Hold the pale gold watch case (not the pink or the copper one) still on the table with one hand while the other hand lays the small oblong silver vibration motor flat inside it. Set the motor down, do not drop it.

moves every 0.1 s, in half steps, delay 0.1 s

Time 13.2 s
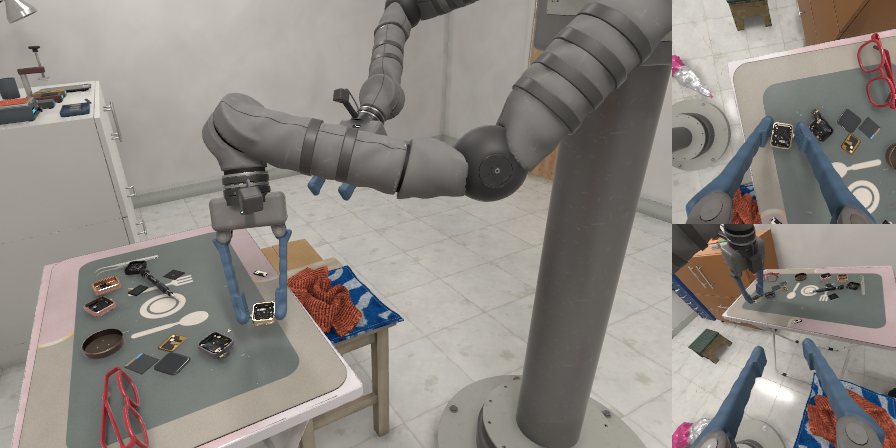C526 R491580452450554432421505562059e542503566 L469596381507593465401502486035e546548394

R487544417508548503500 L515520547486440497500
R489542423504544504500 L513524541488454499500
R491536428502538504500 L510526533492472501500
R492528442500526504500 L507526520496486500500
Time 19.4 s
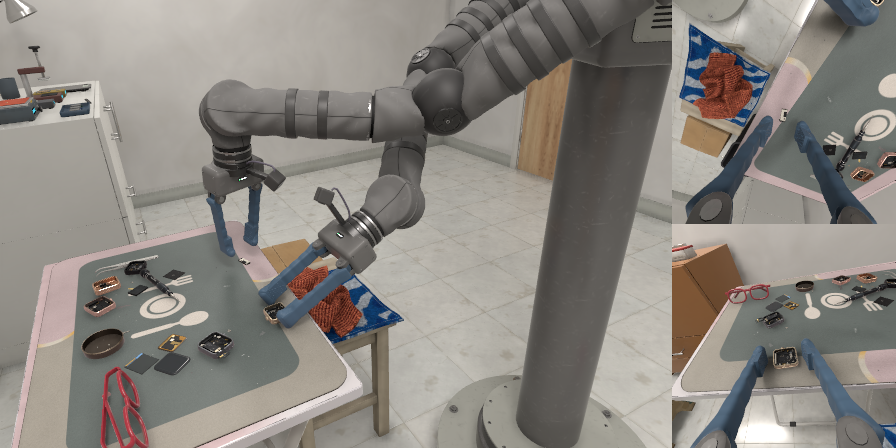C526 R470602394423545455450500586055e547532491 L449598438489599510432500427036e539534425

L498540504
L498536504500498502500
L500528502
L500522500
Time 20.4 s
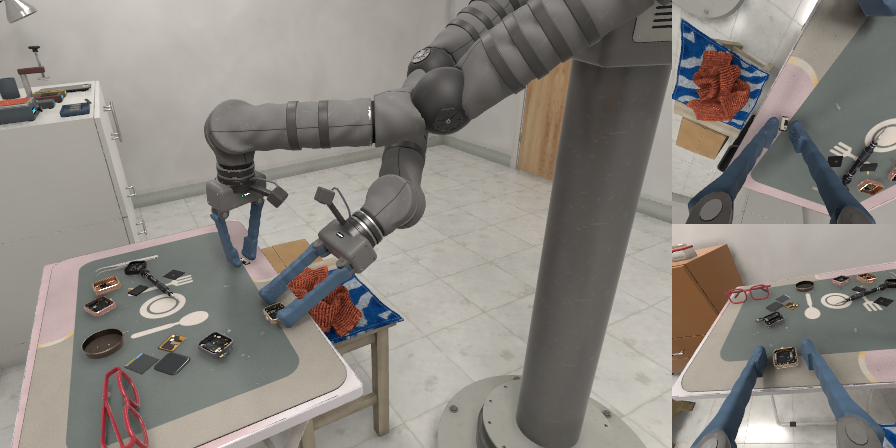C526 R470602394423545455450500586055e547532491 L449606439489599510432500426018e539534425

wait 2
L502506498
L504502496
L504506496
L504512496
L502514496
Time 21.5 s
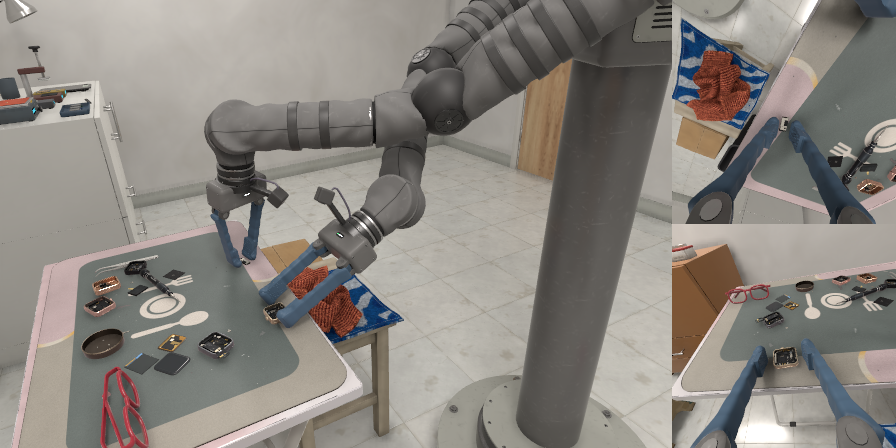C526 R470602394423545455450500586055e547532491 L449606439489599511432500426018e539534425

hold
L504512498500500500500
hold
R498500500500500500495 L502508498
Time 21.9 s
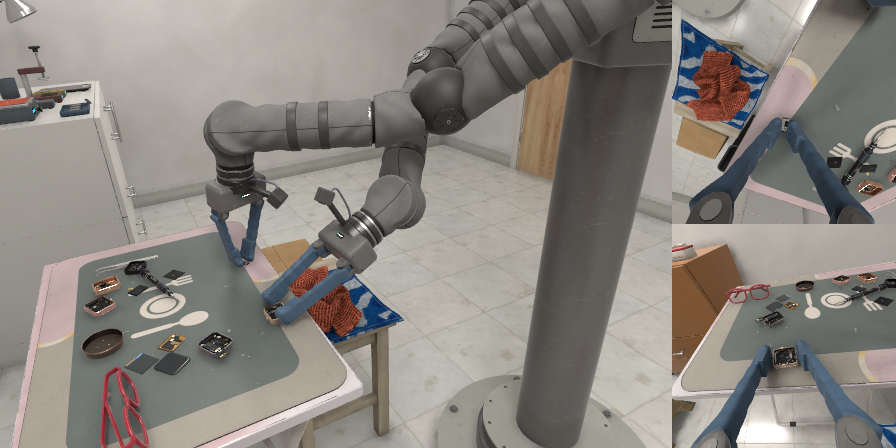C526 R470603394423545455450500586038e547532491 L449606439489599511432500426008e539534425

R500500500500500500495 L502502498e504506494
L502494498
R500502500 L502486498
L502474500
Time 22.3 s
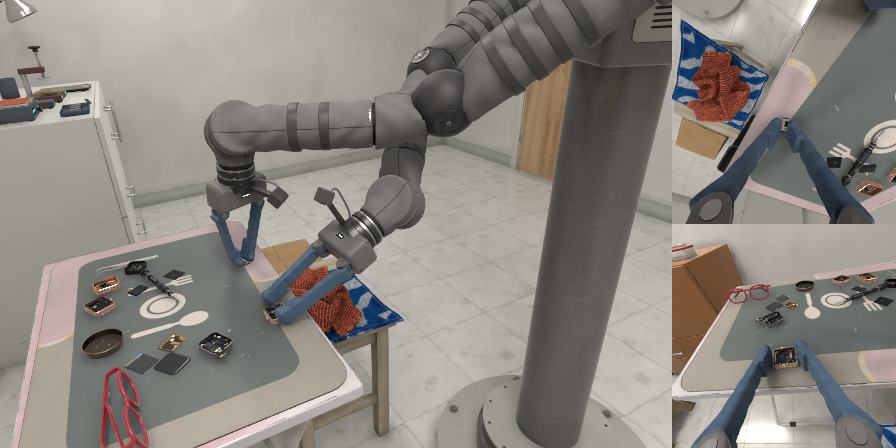C526 R470603394423545455450500586038e547532491 L449606438489599510432500426008e539534425

L500466500
L502470500
L500480500
hold
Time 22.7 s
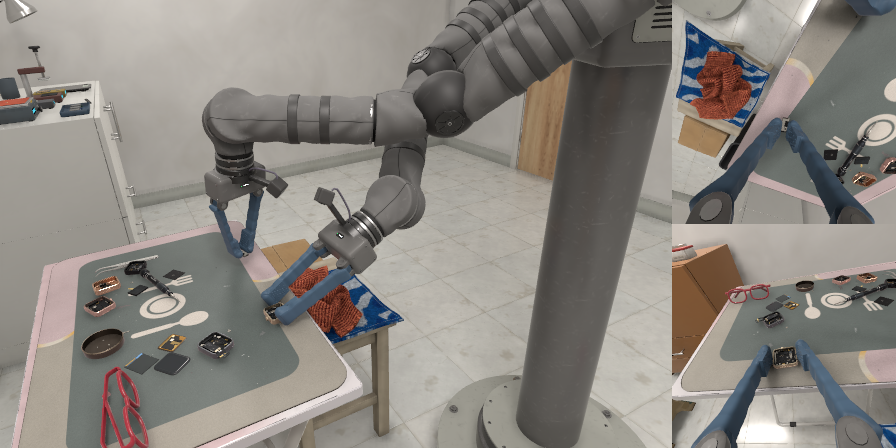C526 R470603394423545455450500586038e547532491 L449601438489599510433500426008e540535425

hold
hold
hold
L503488484498504498500
L508474463498508494500
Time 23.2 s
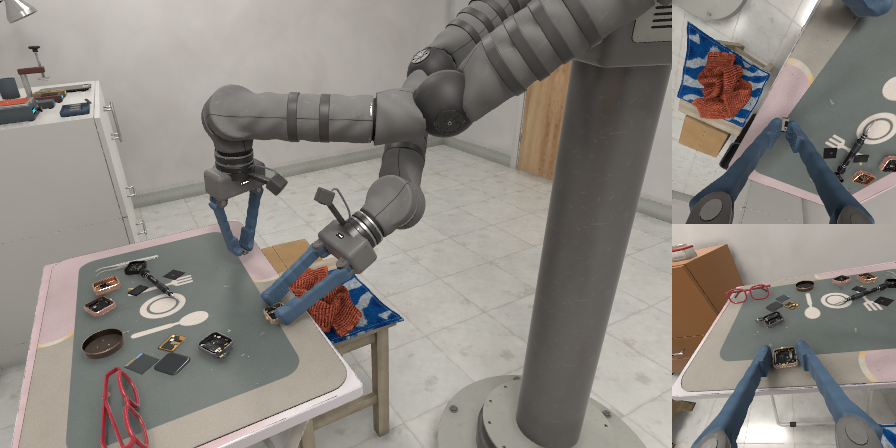C526 R470603394423545455450500586038e547532491 L449600439489599510432500426008e539535425

L515466427497516490500
L522468396497520488500e488512435
L528476376497524484500e489514417
L532484368495524484500e488514409
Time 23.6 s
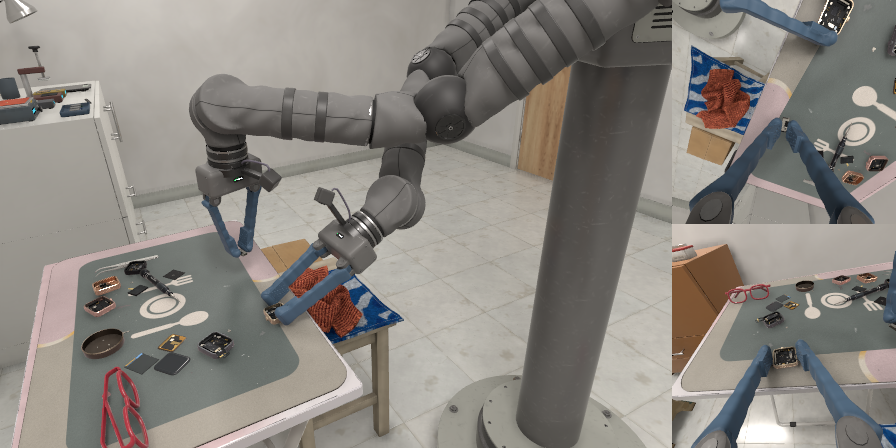C526 R470603394423545455450500586038e547532491 L452595426495599509426502432008e539536420

L536490367497526482500e490510406
L540496369497524482500e496510406
L546502379499524484500
L550510397499520486500
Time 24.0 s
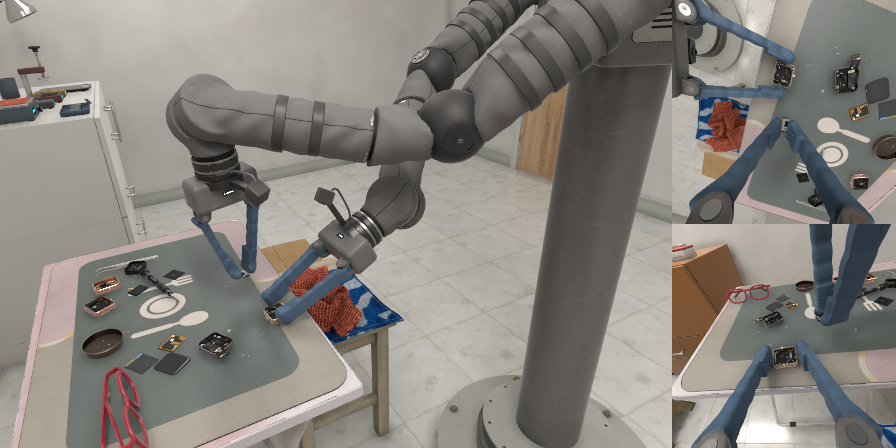C526 R470603394423545455450500586038e547532491 L458593404505600507418508444008e537538405

L548514429499514490500
L540516461
L527512486
hold
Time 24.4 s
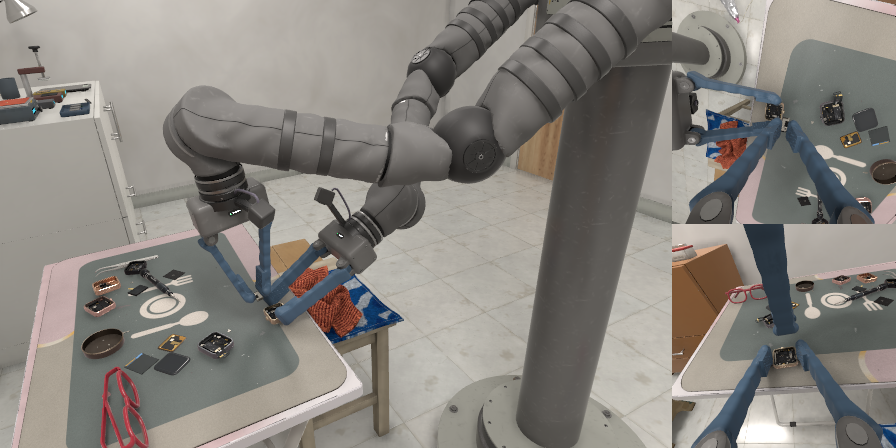C526 R470603394423545455450500586038e547532491 L465595393510599506414512450008e540542394

hold
hold
hold
L504508502
L512516505
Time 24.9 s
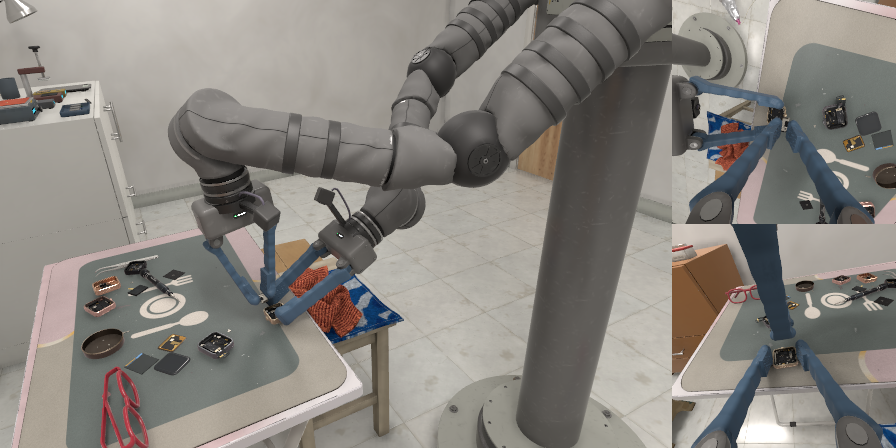C526 R470603394423545455450500586038e547532491 L466596393511599506414512450008e542543394

L521530511
L525538514
L523536515
L515528511
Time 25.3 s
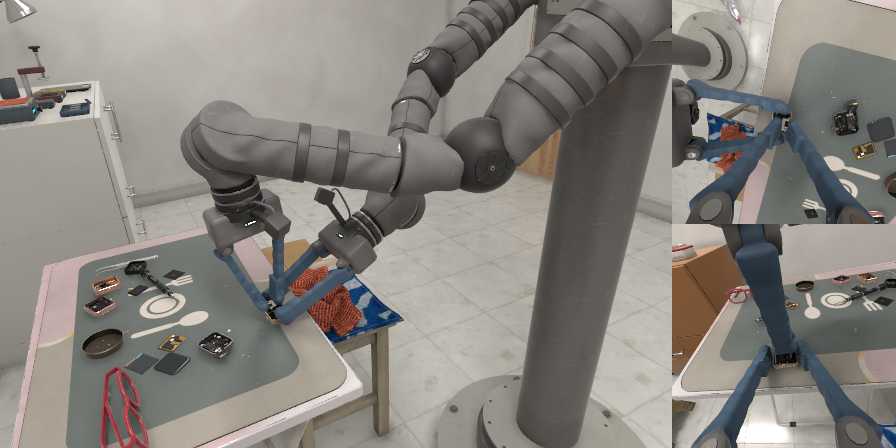C526 R470603394423545455450500586038e547532491 L469601395511599506414512450008e544546395

L508518503
L502512500
L500508500
L500506502
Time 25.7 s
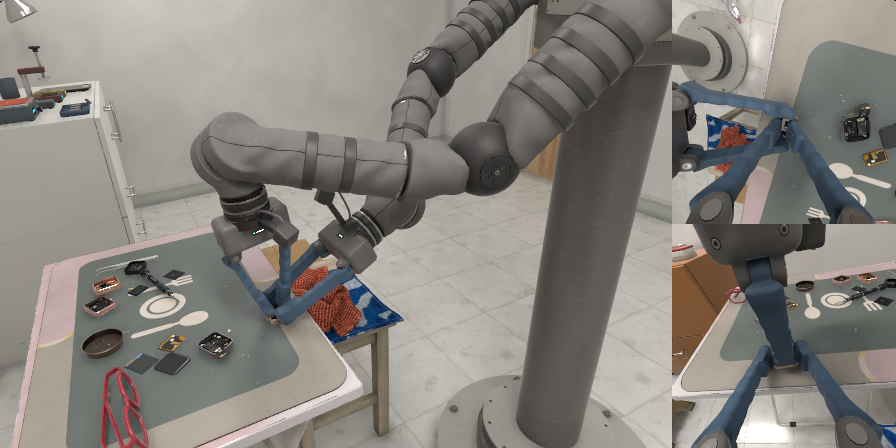C526 R470603394423545455450500586038e547532491 L471604395511599506414512450008e547548397

hold
hold
L500500500
hold
hold
hold
L500500500500500500504
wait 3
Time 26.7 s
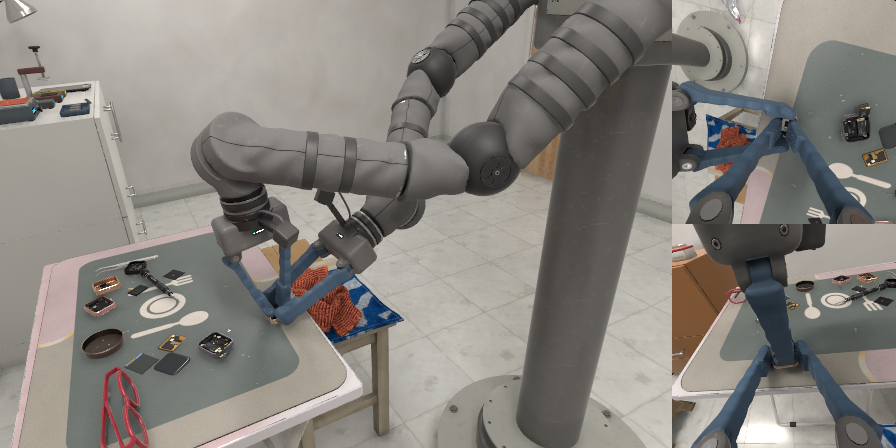C526 R470603394423545455450500586038e547532491 L471604395511599506414512450008e547548397

hold
hold
L500498500
L498490500
L494478498
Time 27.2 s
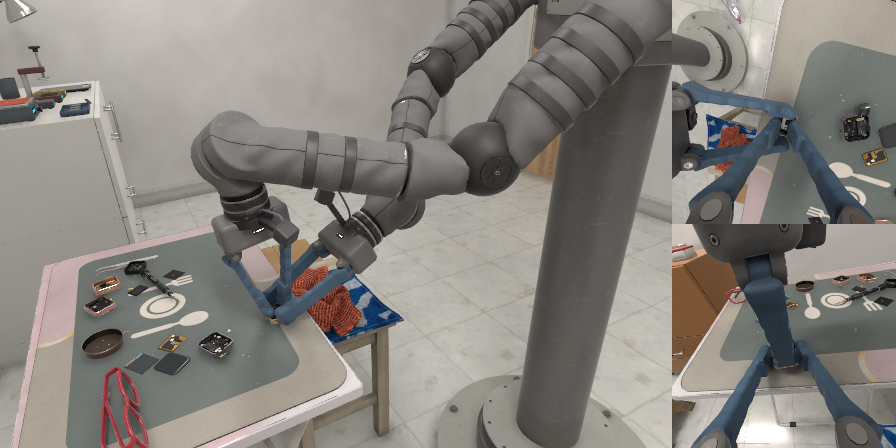C526 R470603394423545455450500586038e547532491 L471603395510599506414512450012e547548397

L483460491
L475446484500500500540
L473450482494500498540
L479464483484500495540
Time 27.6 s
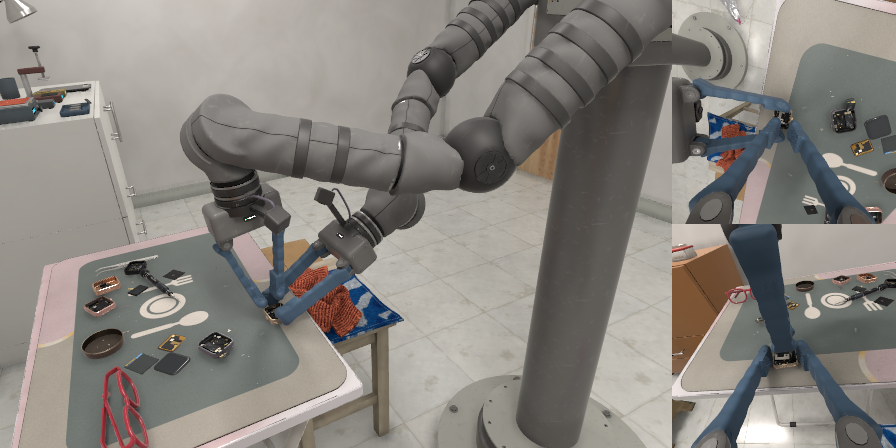C526 R470603394423545455450500586038e547532491 L468597394510599506414512450012e544546395

L481478485469500490540
L479482479457502487540
L476484475449502485528
L474484472445504485500
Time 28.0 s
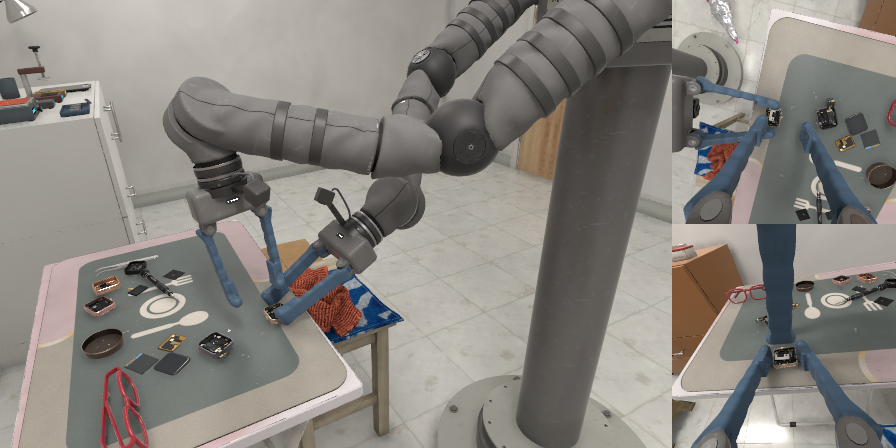C526 R470603394423545455450500586038e547532491 L465593391516598488415508449052e538540395

L478488473453504489500
L485490481465504492500
L491494487482502495500
hold
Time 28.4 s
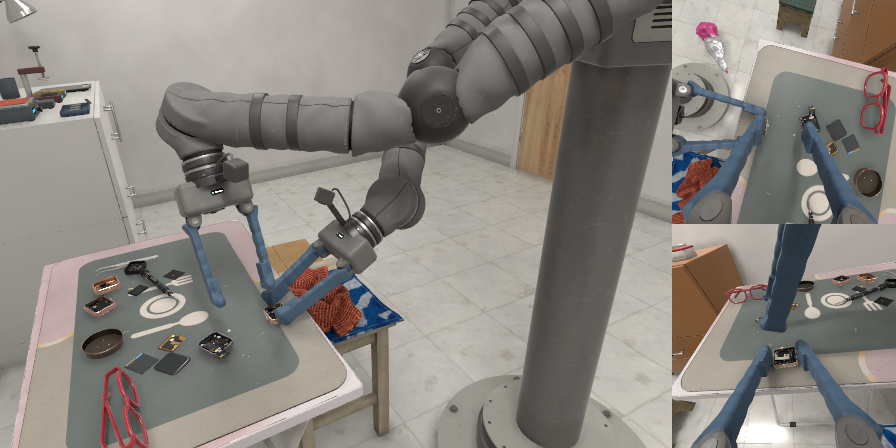C526 R470603394423545455450500586038e547532491 L462591387522591466414501449058e531530401

hold
hold
hold
L504504504506500506460e515524485
L509508509517500511460e530546474
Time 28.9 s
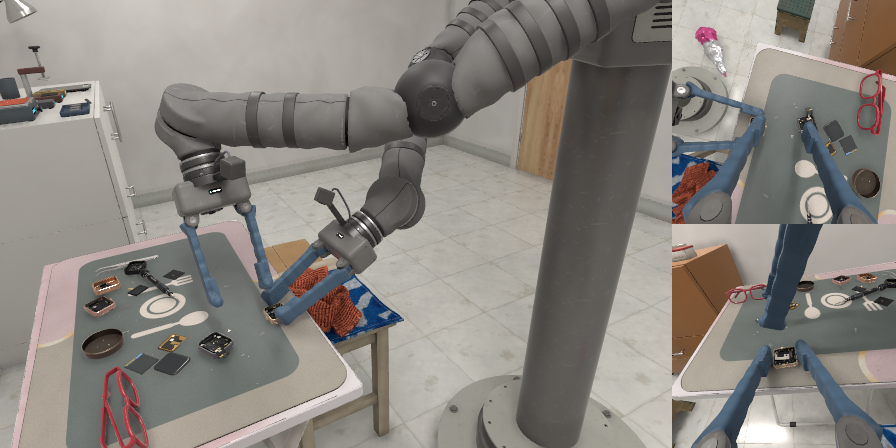C526 R470603394423545455450500586038e547532491 L461590386522590463414500449058e529528402

L517514513529500518460
L521518519542500523500
L525518520548500527464
L525518522550500529500
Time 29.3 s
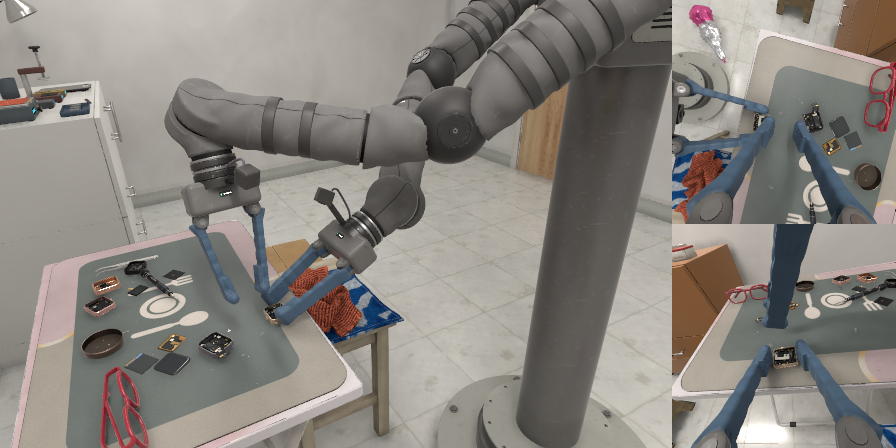C526 R470603394423545455450500586038e547532491 L463592389514596475414500449018e536538397

L525516520546500527500
L523516519542500523500
L517512513533500518500
L513512509523500513500
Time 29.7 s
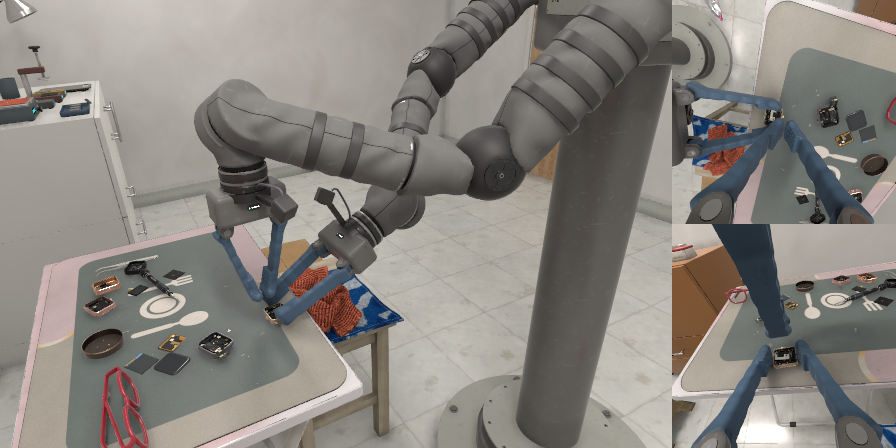C526 R470603394423545455450500586038e547532491 L467595392498600502414500450003e549550396

L513520509512500507500
L515532511e527518512
L515536509
L510534505
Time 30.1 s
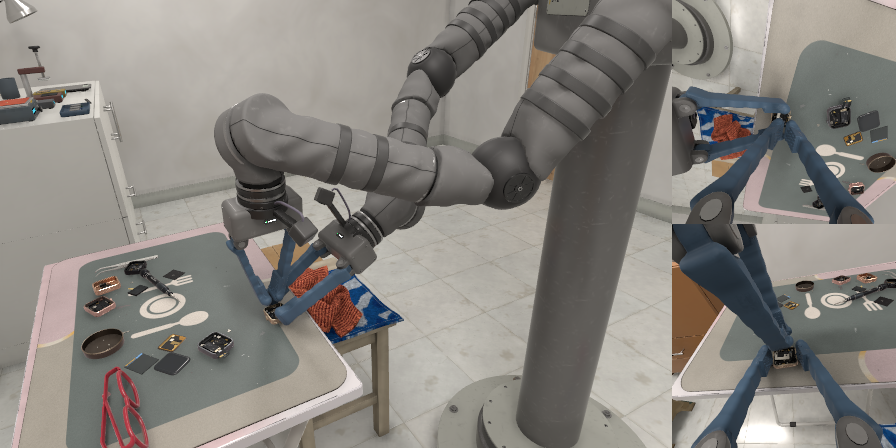C526 R470603394423545455450500586038e547532491 L469597394493599512414500450003e554554398

L504526504
L502520502
L500514500
L500510500
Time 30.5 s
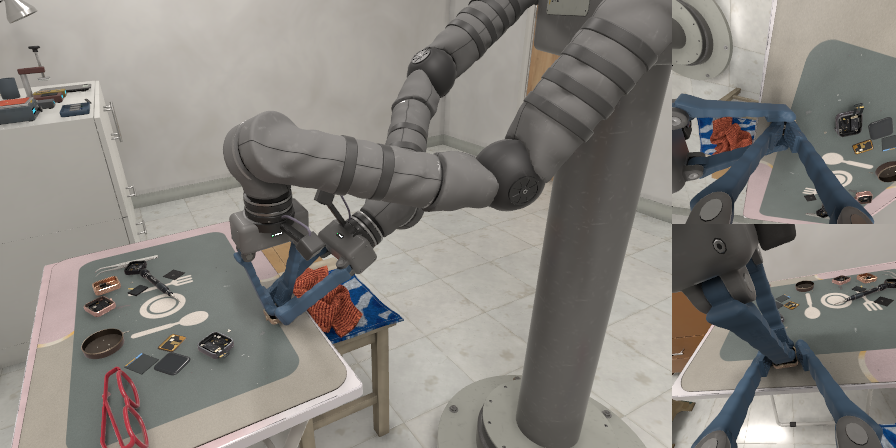C526 R470603394423545455450500586038e547532491 L471602395493599512414500450003e556555400

hold
hold
hold
hold
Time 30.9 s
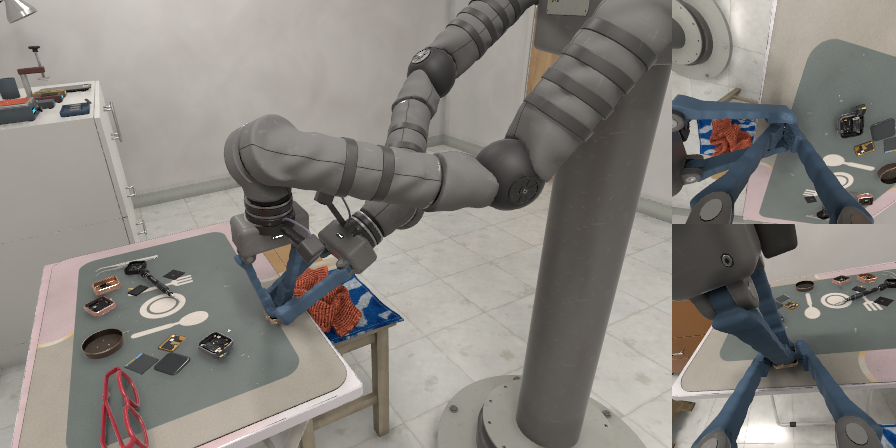C526 R470603394423545455450500586038e547532491 L471603395493599512414500450002e556555400

L500504500500500500497
L498506502
L496506506
hold
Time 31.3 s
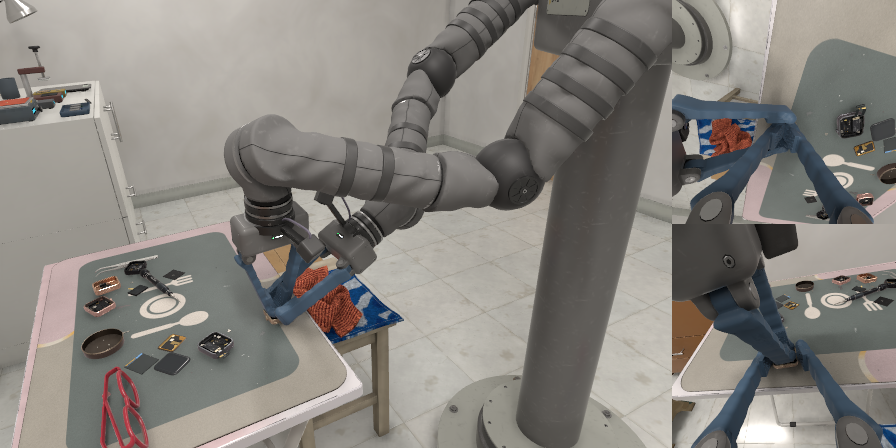C526 R470603394423545455450500586038e547532491 L471603395492599512414500449000e556555400

L496506506
hold
L498498504
L498490504
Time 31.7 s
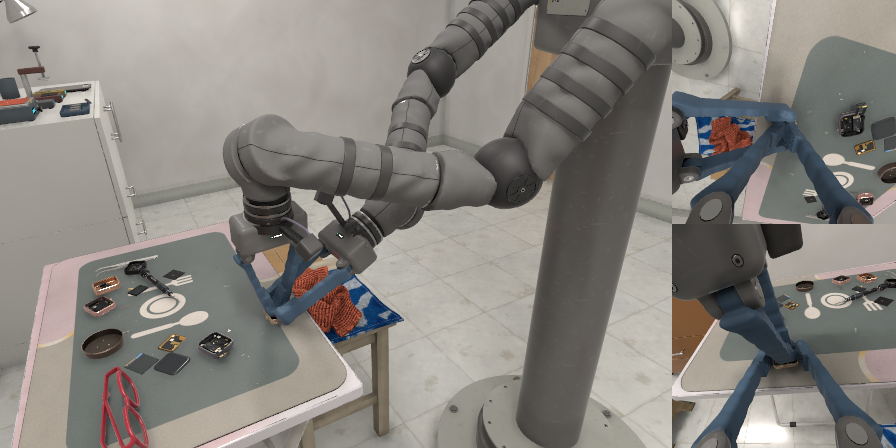C526 R470603394423545455450500586038e547532491 L470604395493599512414500449000e556555401

L498476500
L496462496502500502506
L485450489
L477450481500500500530
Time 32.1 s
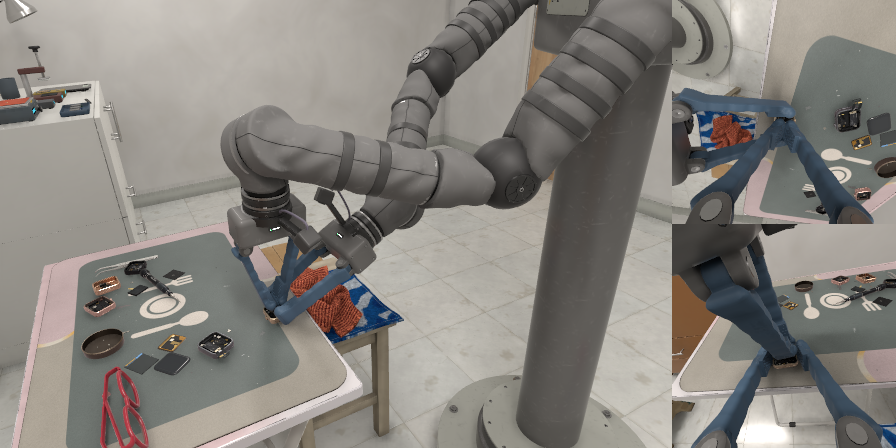C526 R470603394423545455450500586038e547532491 L470600395492599512414499449000e555555400

L469458480e464474470
L469466480
L477480483
hold
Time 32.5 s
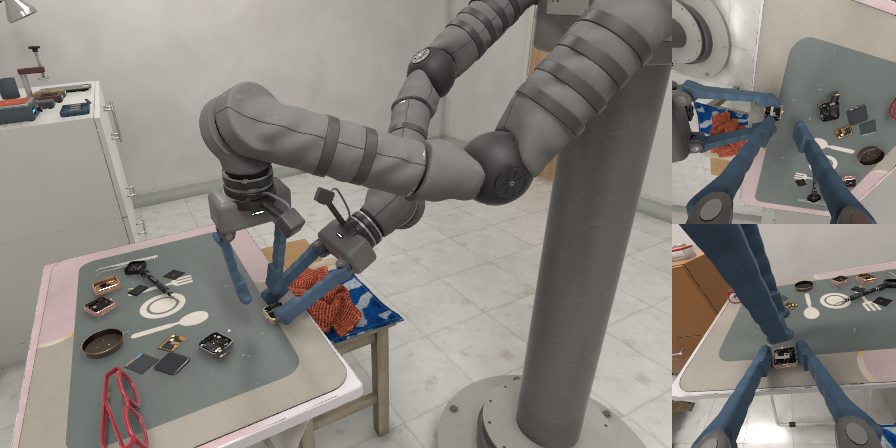C526 R470603394423545455450500586038e547532491 L465593392493599512414500450030e550551396

L496498496
hold
hold
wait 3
L510506503502498500477
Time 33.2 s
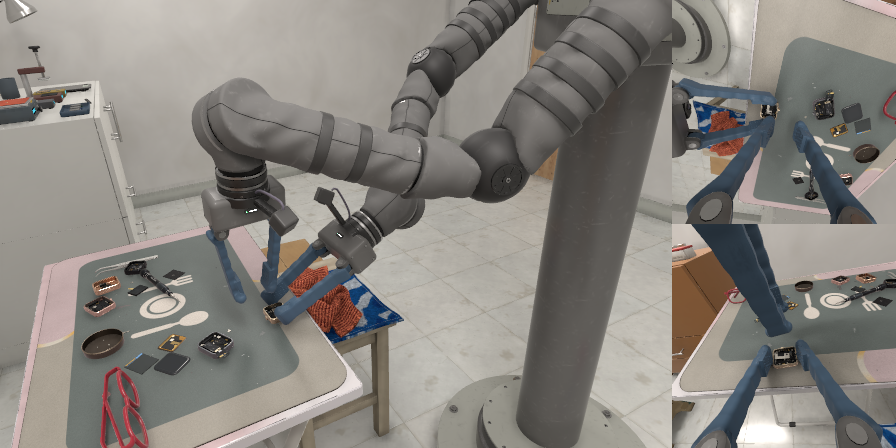C526 R470603394423545455450500586038e547532491 L464592391492599512414500450030e549550395

L520512507502496500500
L529522512
L529530514
L525536514
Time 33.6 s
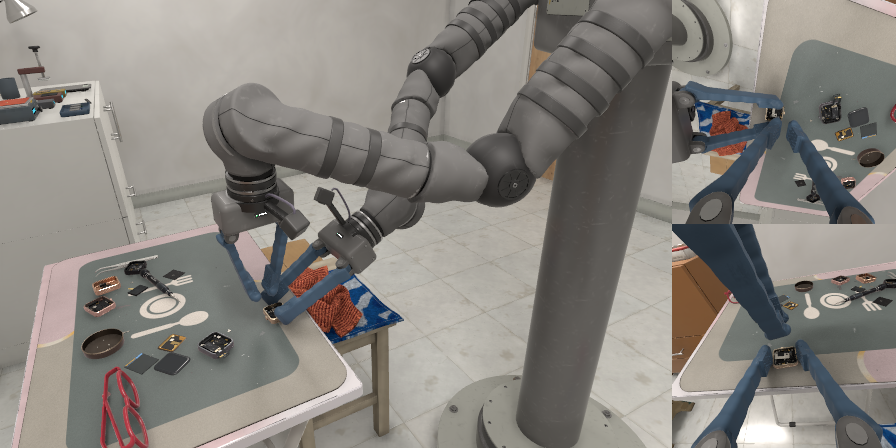C526 R470603394423545455450500586038e547532491 L467594393492599513415500448004e551552396

L521538513
L512536507
L508532503
L502526502
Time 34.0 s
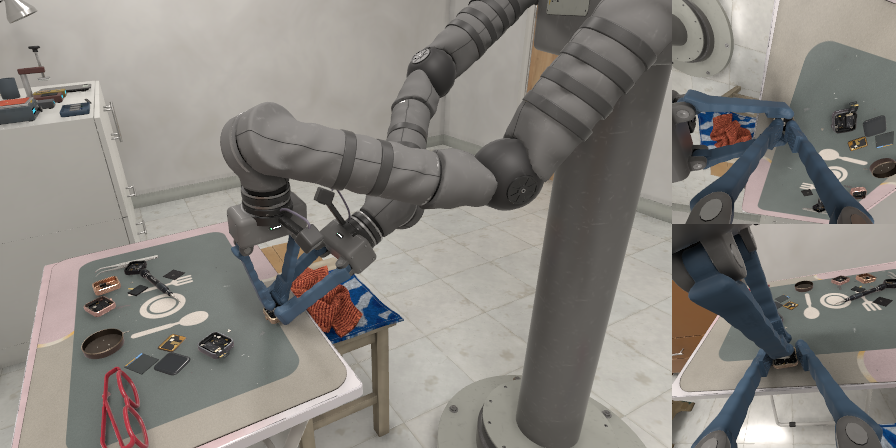C526 R470603394423545455450500586038e547532491 L470600394492599513415500448004e555555399

L500520502
L500514500
L500510500
hold
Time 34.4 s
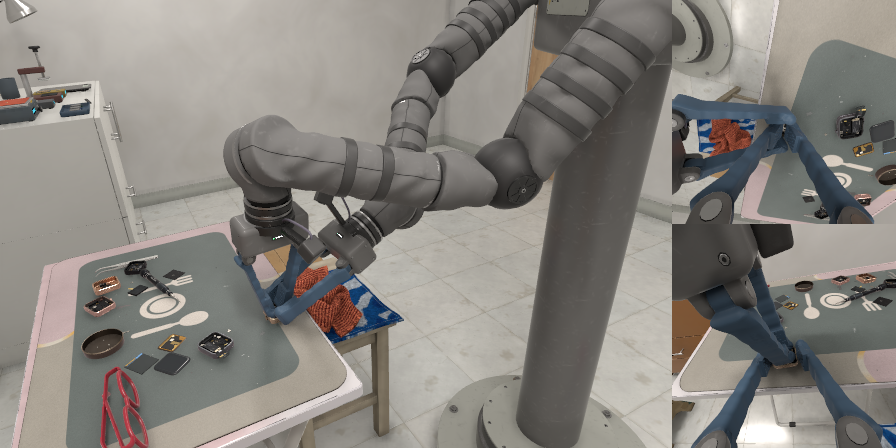C526 R470603394423545455450500586038e547532491 L471603395492599513415500448004e556555401

hold
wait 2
L500504502
L498504504
hold
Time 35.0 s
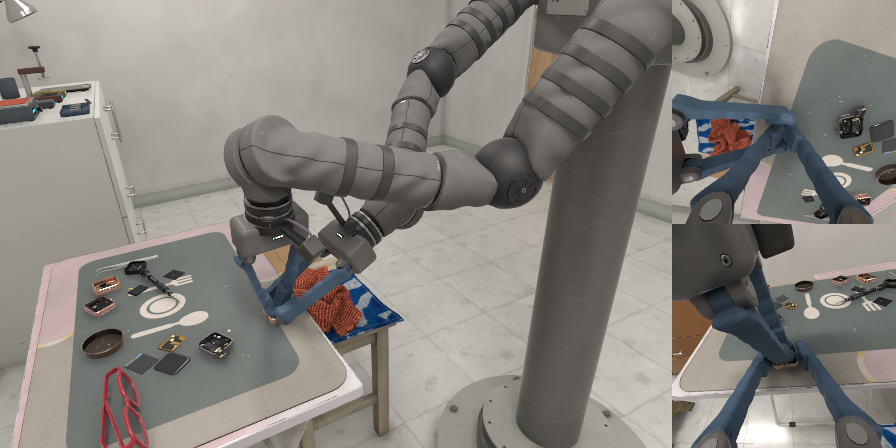C526 R470603394423545455450500586038e547532491 L471603395492599513415500448000e556555401

L498504506
L498504506
L498502504
L498500504
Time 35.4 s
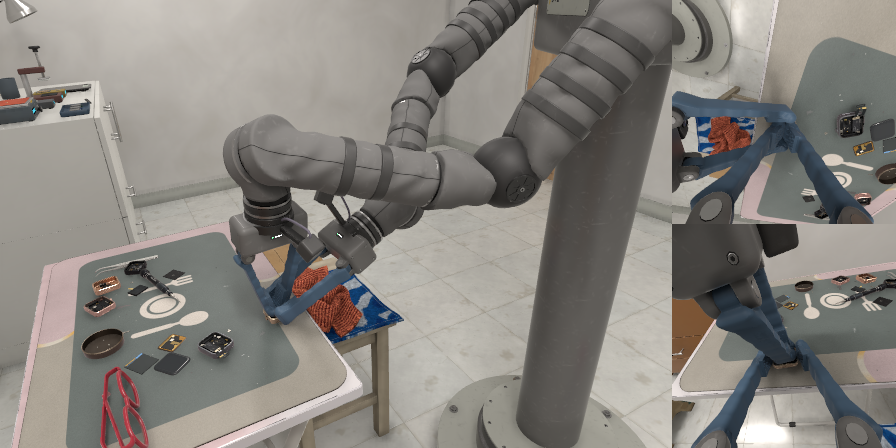C526 R470603394423545455450500586038e547532491 L470603395492599513415500448000e556555402

L500494500
L502488498e501502488
L500476494e499500482
L496466492e494496476
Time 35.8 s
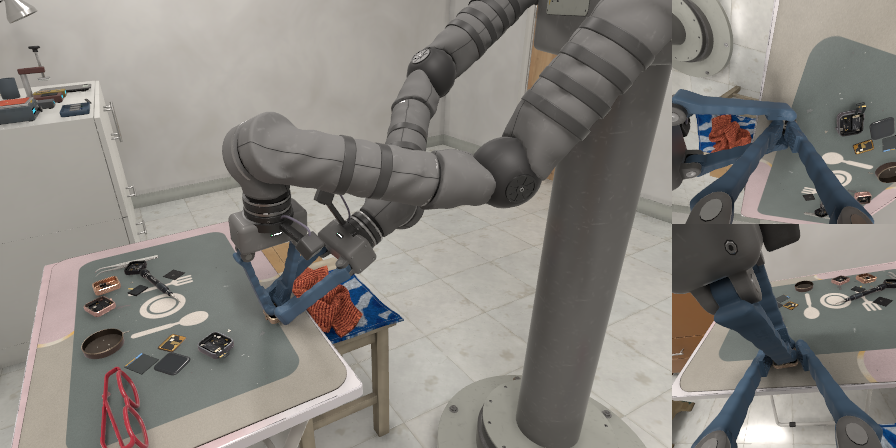C526 R470603394423545455450500586038e547532491 L470602395492599513415500448004e556555401

L485456489
L477452483500500500526
L469458480
L469466478
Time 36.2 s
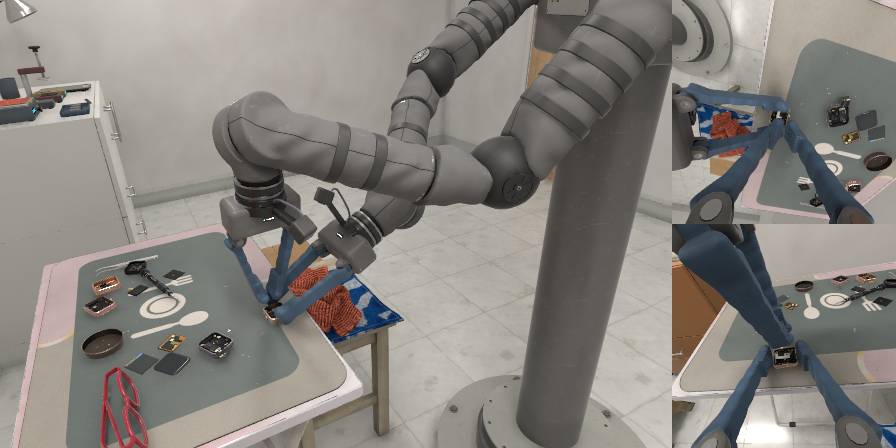C526 R470603394423545455450500586038e547532491 L468595393492599513415500448004e554553397

L477480485
hold
L496498498
hold
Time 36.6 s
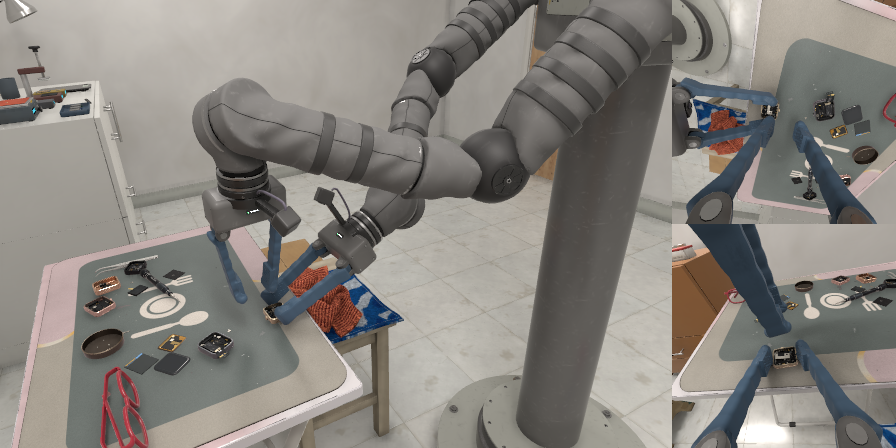C526 R470603394423545455450500586038e547532491 L464592391492599513415500448030e549550395

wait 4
R500500500
hold
hold
hold
R500500500500500500519 L500500500500500500528
hold
hold
hold
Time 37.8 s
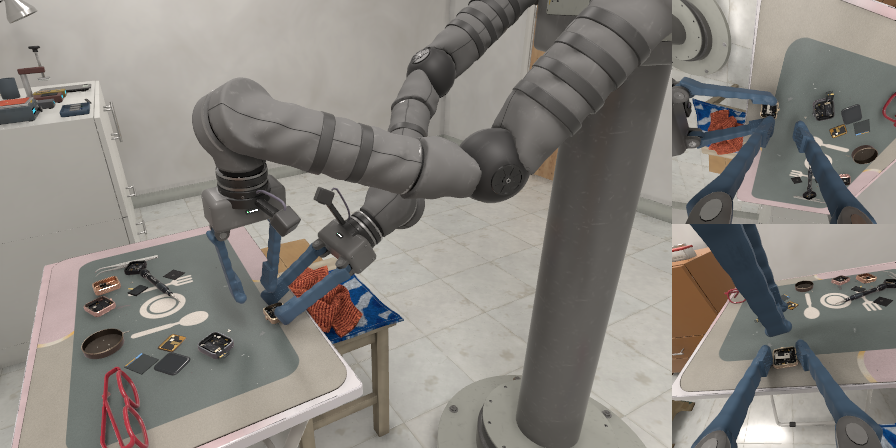C526 R470603394423545455450500586038e547532492 L464592391492599513415500448030e549550395

hold
hold
R500496500
R504488500
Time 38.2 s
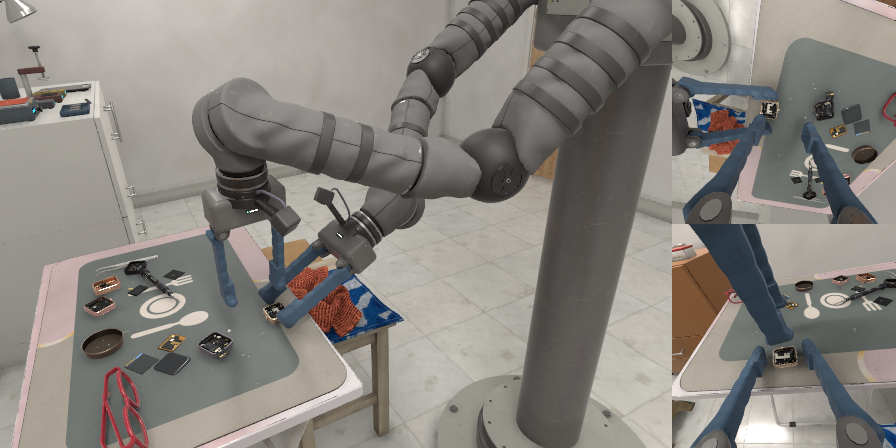C526 R470603394423545455450500586057e547532492 L464592391492599513415500448058e549550395

R510480505 L500500500498500498500
R525476518 L504498500492500497500
R539474542 L508496501483500491500
R553468575500500498500 L512498503475500484500
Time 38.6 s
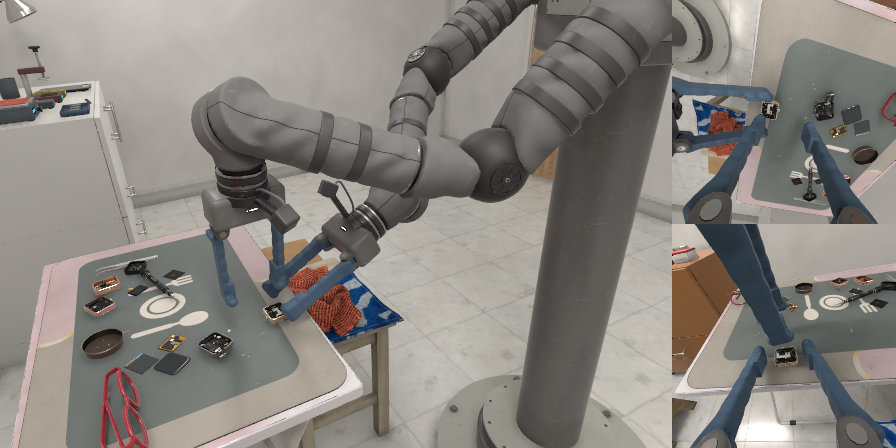C526 R472600396423545455450500586057e545532495 L464592391493599510415500448058e549550395

R559466603502502494500 L516500507469500478500
R558464621505508484500 L518502507464500476500
R554466631508512475500e480476630 L520502507460500476500
R547470635512514471500 L520502505460500476500
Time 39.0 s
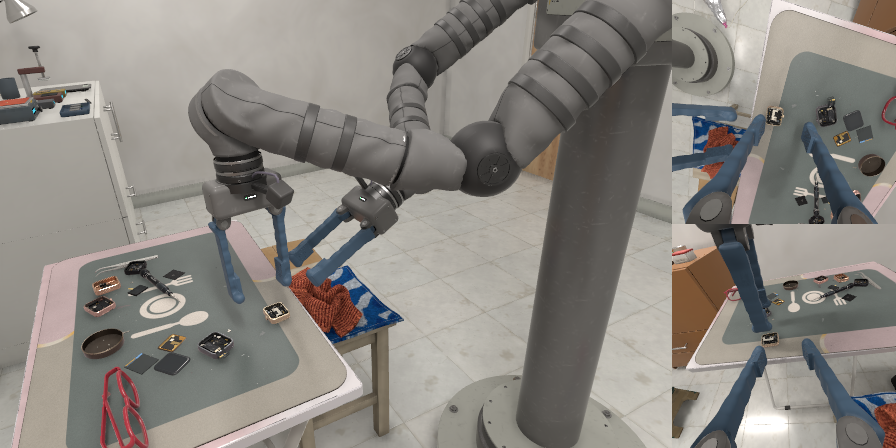C526 R482594412424550457452501588057e542533515 L467592392505600493415500448058e546547394

R541472640514516469500 L520504505462500476500
R537474642516518469500 L516506505465500478500
R533476638516520469500 L514506503469500482500
R526478631514518471500 L508506501477500485500
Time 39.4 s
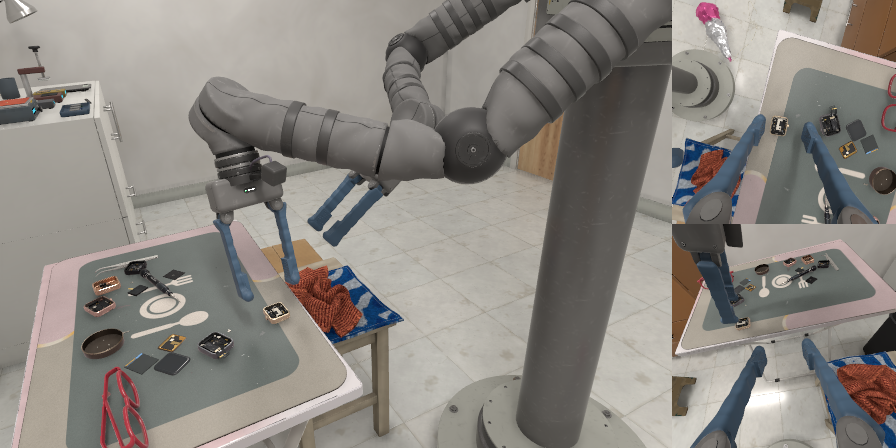C526 R489589435431565468460502592057e540527534 L470593393518594471415500448058e541542395

R521482615512516475500 L504504500485500491500
R516486589511514481500 L502502498492500495500
R510490560507510488500
R506496532
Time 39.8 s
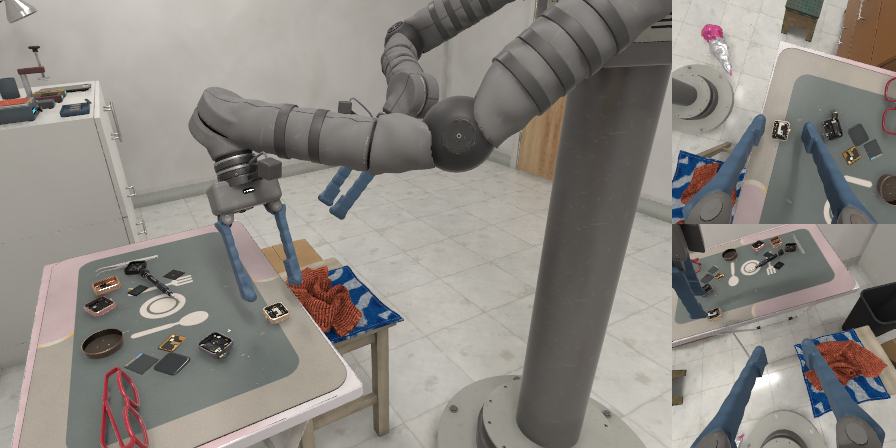C526 R492586453437575478468501595057e541521548 L471593393523590463415500448058e538539398

hold
hold
hold
L502520498500500500496
L504540496500498500500
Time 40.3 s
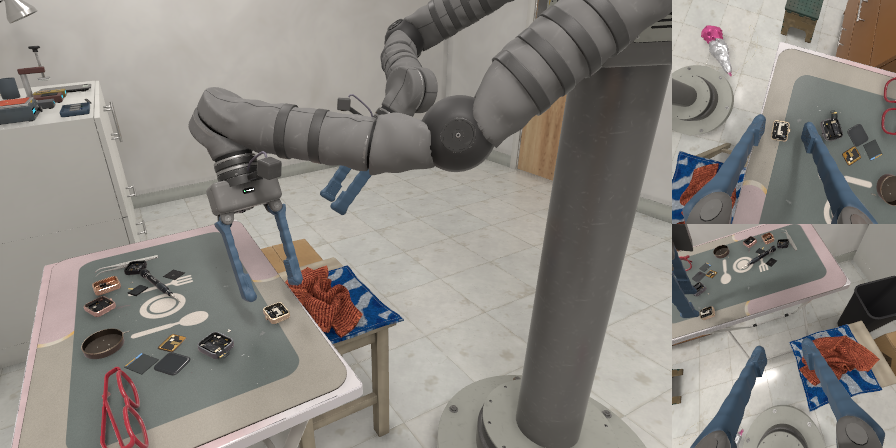C526 R493586456439576480470500595057e541520550 L471593393523590462415500448058e537539398

L506552496e509510513
L504550498
L502540498
L502532500
